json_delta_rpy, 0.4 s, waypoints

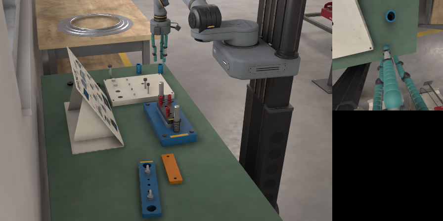R 308 -434 85, 1 1 -100, 57 -82 0, 37. Base. Camera 685 1518 879, -18 -86 -48, -98 20 1

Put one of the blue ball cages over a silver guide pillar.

{"arm": {"position": {"x": -0.1, "y": 1.3, "z": -39.3}}}
